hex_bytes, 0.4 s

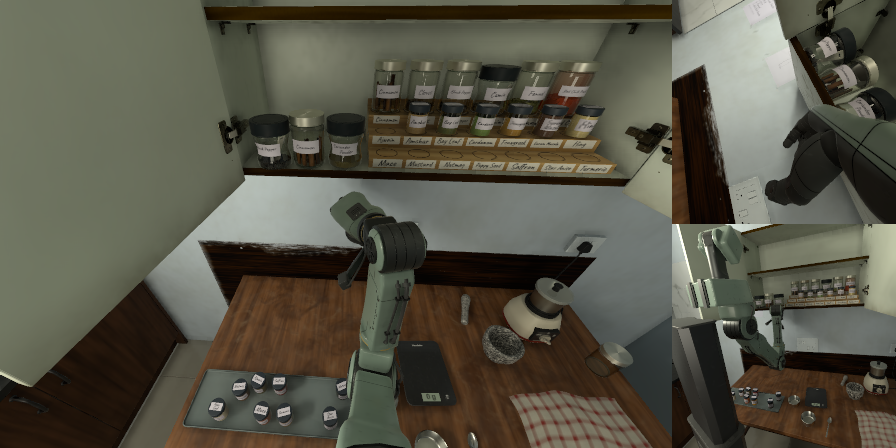R 44 392 483, 18 79 59, -57 -40 72, 41, tips 19 15 149, 19 97 150, 8 53 90, -13 49 79. Base. Head 24 38. Camera 1004, 0 62 79, 100 0 0

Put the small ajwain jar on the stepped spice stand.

C08785A9F9C77417FFA54800800800800800800800800800800800800800800800800800
